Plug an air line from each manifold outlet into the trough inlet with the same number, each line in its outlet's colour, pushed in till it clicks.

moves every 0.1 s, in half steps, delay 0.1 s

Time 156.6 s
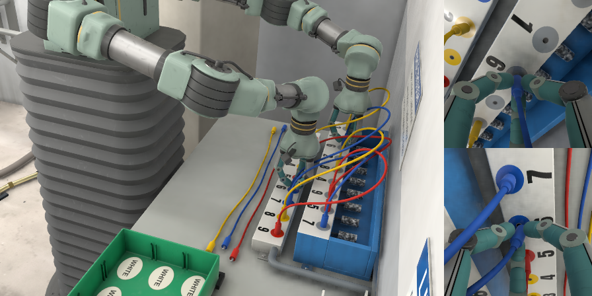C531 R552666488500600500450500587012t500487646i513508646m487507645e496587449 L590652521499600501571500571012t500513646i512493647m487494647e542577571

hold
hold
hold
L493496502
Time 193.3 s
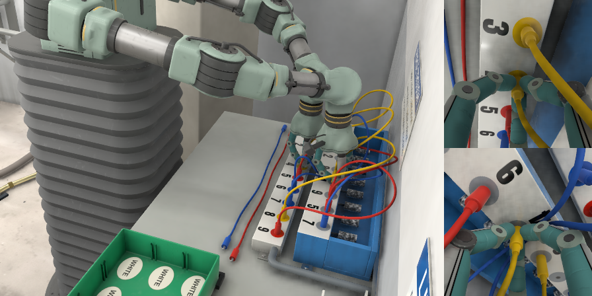C531 R574657480511599499491502600007t500487645i509506643m490505644e502583462 L562668515501600499594499535007t500511645i510495644m489495644e541587579

R493496502 L495494502
hold
hold
R491498501t500521488i478486483m525486482 Lt500480488i475514482
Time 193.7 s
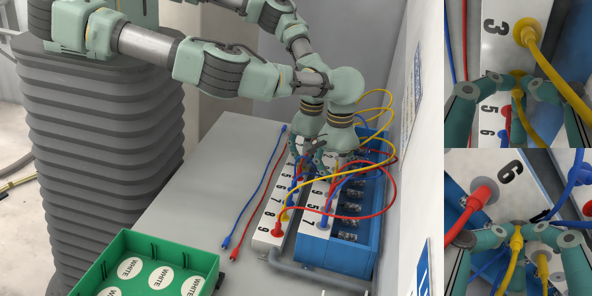C531 R574657480509600499491501600007t500488645i509506644m490505644e502582461 L562668515500600500594500535007t500511645i510495645m489495645e541586580

Rt500515492i484490489m518490488 Lt500486492i482510488m519510488
Rt500502498i497498498m505498497 Lt500499498i495502497m506502497
Rt500494501i507503503m494504502 Lt500508501i506496501m495496501
R494498500t500493501i509504503m493505502 Lt500509502i507495502m494495502
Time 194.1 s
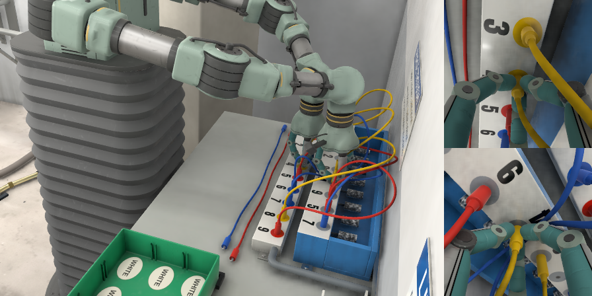C531 R574656480509600499491501600009t500486646i510506644m489505645e502582461 L562667515500600500594500535010t500513645i511495645m488495645e541586580

Rt500493501i510505503m493506502 Lt500508502i507494502m494494502
Rt500497501i510505503m493505503 Lt500503500i504497501m495495501
Ri509504502m493504502
Rt500501500i509503503m493503503 L498496499t500499500
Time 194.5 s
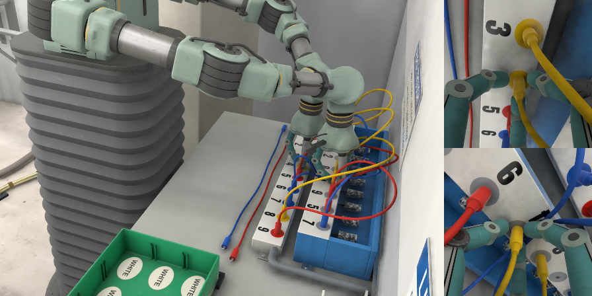C531 R574656480509600500491501600021t500479647i514509645m486510645e502582461 L562668516500600500594500535026t500521647i518490647m482489647e541586580

R495496502m492503503 L498494499i499500500
R495492502i508503503m492503503 L498490499
R495474502i508503503m492503503 L498472499
R494452500m493502502 L497450501m500501500
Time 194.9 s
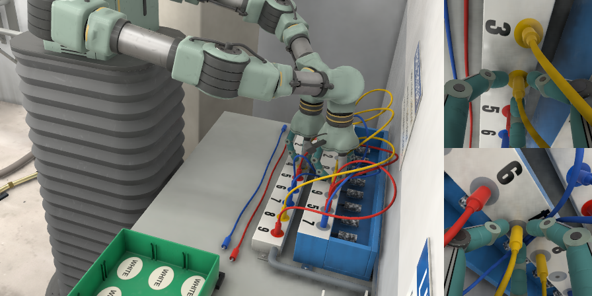C531 R574656480509600500491501600025t500480647i518511647m482511647e502582461 L562667516500600500594500535026t500520647i517490647m481488647e542585580

R494420498 L496418500m501501500
R494394500i502500500m502498499 L494392500
R494372500i500499500m505498499 L494364500m501501500
R490358503i496498499 L493346502m501501500
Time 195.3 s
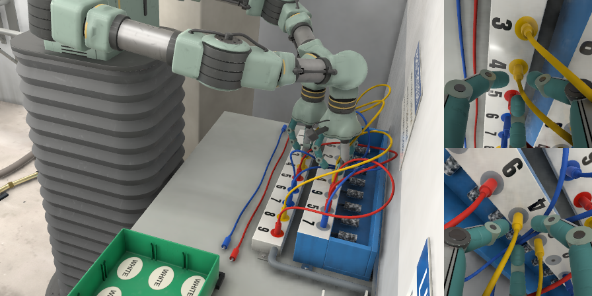C531 R574643480509600500491501600031t500480647i523512648m478512648e502572457 L562653516500600500594500535025t500520647i517490646m482489647e544575582

R483352500i495498498m503499499 L485338505
R470356501i495499498 L477344510500502500500
R435382496499494504500 L454374518504508501500
R397416494499486508500 L437412525506518500500
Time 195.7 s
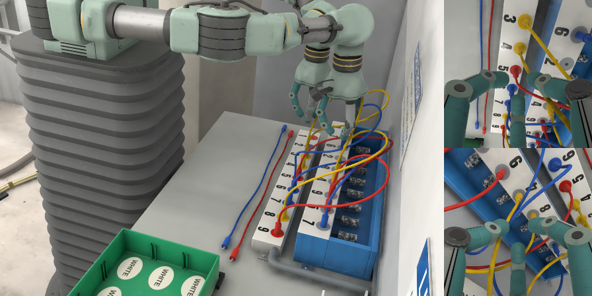C531 R571618480509600499491502600025t500480647i518510647m482510647e499556451 L560627517501600500594500534024t500520647i517490646m482490647e544558586

R363462487497472514500 L431460527513532501500
R346496482495460519500 L436494526518546503500
R336518479493452523500 L442516522522556504500
R335528476494448526500 L449524521523560502500
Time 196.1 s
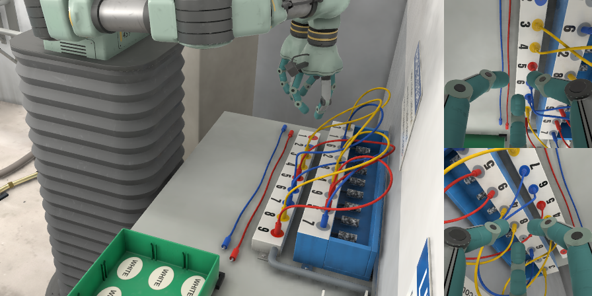C531 R549612478502600498474503597025t500480647i518510646m482510647e489551436 L549620521501600507599498515024t500520647i517490646m482490647e544552586

R342532466493446528500 L460526519523562502500
R353534453493444528500 L474526518523564502500
R367538433492444527500 L494526510523564502500
R378542416492444527500 L510526506523566502500
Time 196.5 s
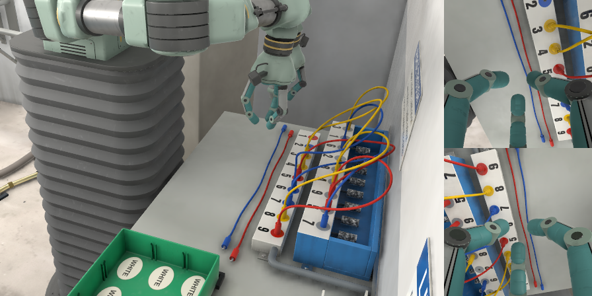C531 R522617472489599492445501583025t500480647i518510646m482510647e479550424 L543624525504598520597500477024t500520647i517490646m482490647e543549581

R387546404492444527500 L523526502523566502500
R389546400493442528500 L527526502525568503500
R391546401493442528500 L527524502525568501500
R391544401492442527500 L527524502523568501500
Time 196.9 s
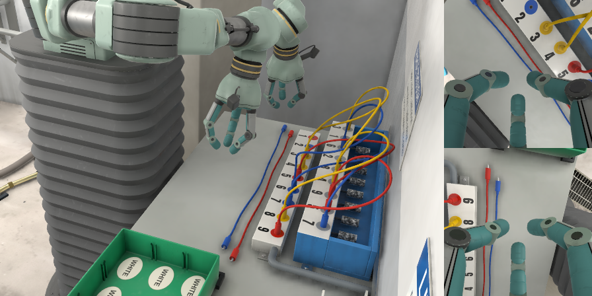C531 R502625455478596482421493560025t500480647i518510646m482510647e468550414 L547629525512595530581508442024t500520647i517490646m482490647e541548572

R391544401492444527500 L525524503523566501500
R394542405490446526500 L525524503523564502500
R407536420493452523500 L520520504519556501500
R429526440493462517500 L518516503514544501500
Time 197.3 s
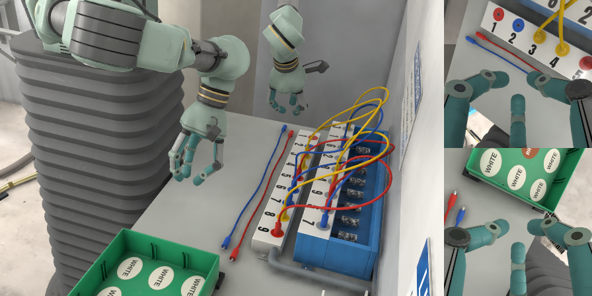C531 R483633437472591469407482532025t500480647i518510646m482510647e456549407 L552634526525590536553519417024t500520647i517490646m482490647e539547566

R457514466496478511500 L509508504508526501500
R482504486
hold
R499496502500500500500
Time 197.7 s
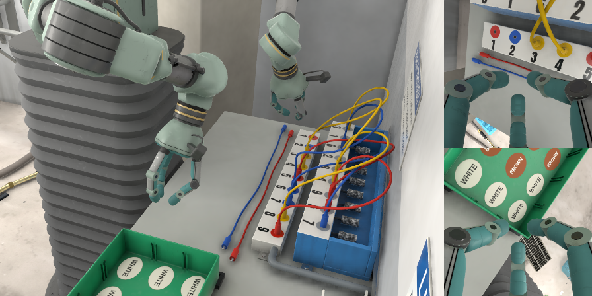C531 R476636431471588463405477520025t500480647i518510646m482510647e453549406 L554635526530588537539524411024t500520647i517490646m482490647e539547565

hold
hold
hold
R499498504
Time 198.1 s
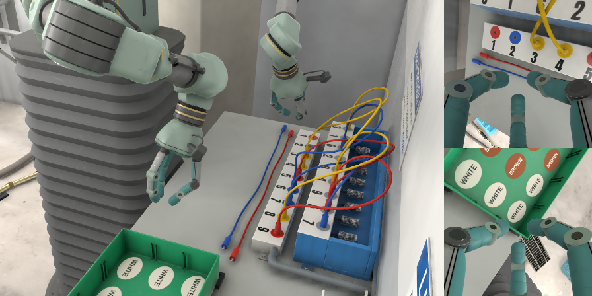C531 R476636430471588464405477520025t500480647i518510646m482510647e453549406 L554635526530588537539524411024t500520647i517490646m482490647e539547565

R498498506 L500498504
R500498506
hold
hold
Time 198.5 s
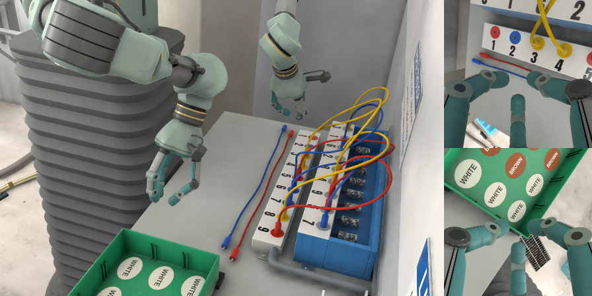C531 R476636431471588464405477520025t500480647i518510646m482510647e453550406 L554635526530588536539524411024t500520647i517490646m482490647e539547565

hold
L497498503 B500500501
B499501509
B498502525
B496503543
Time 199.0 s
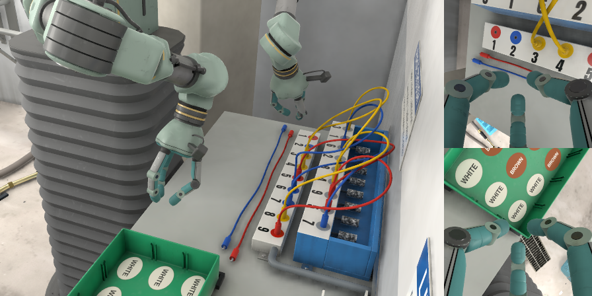C531 R478636432471589463404477518025t500480647i518510646m482510647e457550407 L554635528529588537541524412024t500520647i517490646m482490647e538547569

R499496508 B494503557
B493504566
B493504569
B493504566
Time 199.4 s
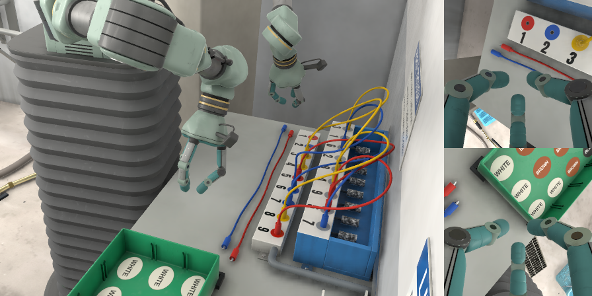C531 R494636445478588459403477502025t500480647i518510646m482510647e479550417 L553636552523588541555524420024t500520647i517490646m482490647e530547591

B494504557
B496503544
B498502527
hold
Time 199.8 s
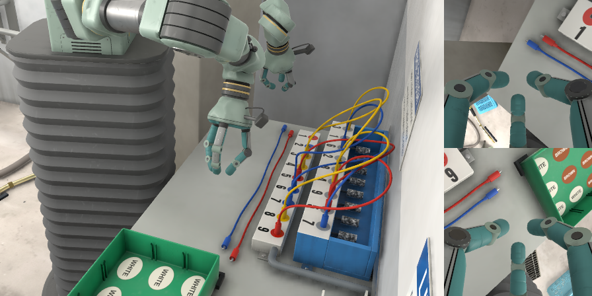C531 R506636459484588456404477487025t500480647i518510646m482510647e493550427 L548635574516588544566523429024t500520647i517490646m482490647e521547606

hold
hold
hold
hold
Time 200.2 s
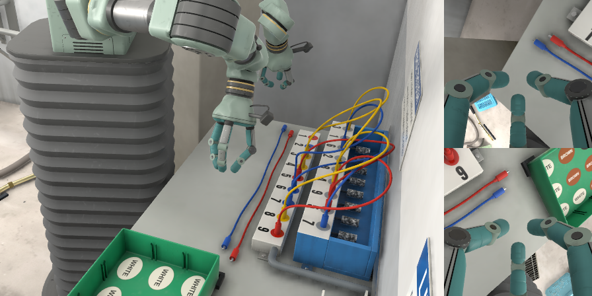C531 R507636459485588456404477487025t500480647i518510646m482510647e494550428 L548636574516588544567524429024t500520647i517490646m482490647e521547606

hold
hold
hold
hold
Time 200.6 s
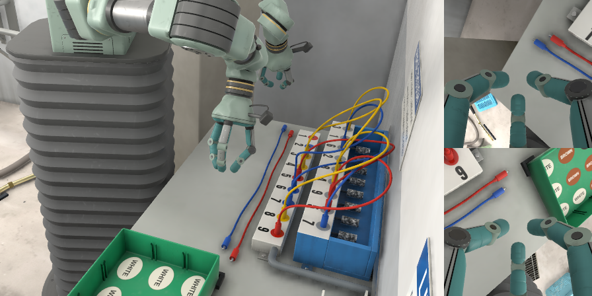C531 R507636459485588456404477487025t500480647i518510646m482510647e494550428 L548635574516588544567523429024t500520647i517490646m482490647e521547606

hold
hold
hold
R497518490 L506520511
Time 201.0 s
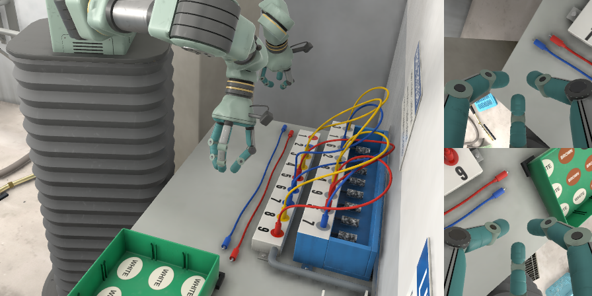C531 R507636459485588456404477487025t500480647i518510646m482510647e494550428 L548635574516588544567524429024t500520647i517490646m482490647e521547606

R498544478 L518546520
R499580459 L531584531500502500500
R500602451 L535606537
R493612452 L525614540
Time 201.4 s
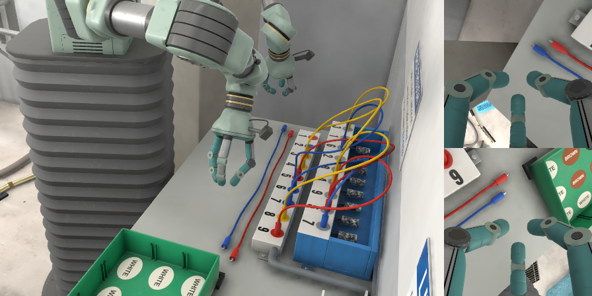C531 R507647453484588456404476487025t500480647i518510646m482510647e492557425 L553647578516588544566524429024t500520647i517490646m482490647e522556607

R484604464 L511606537
R480584479 L499584530
R480560490 L494562521
R486534497 L495534513
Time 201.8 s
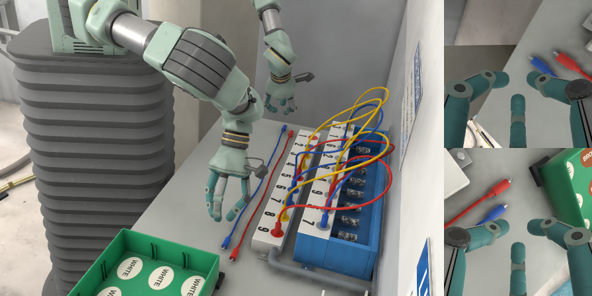C531 R505664448484588456404476487025t500480647i518510646m482510647e491567424 L554664583516588544566524429024t500520647i517490646m482490647e523568608

L495514507
hold
hold
hold
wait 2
